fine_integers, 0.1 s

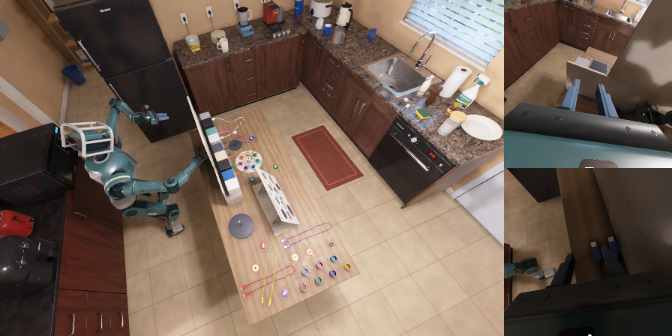R 596 -78 59, 16 65 -75, 97 -23 0, 50. L 511 177 369, 91 0 -42, 0 -100 1, 31. Base. Camera 493 -1251 1508, 23 49 -84, 84 -53 -8
59555,-7818,5876,-20296,-15984,-7731,4996,51135,17738,36942,26435,57,16847,3095,0,0,0

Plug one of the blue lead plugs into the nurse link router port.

59802,-7542,5178,-20346,-15944,-7749,4996,51132,17763,36923,26419,69,16856,3095,3,15,0
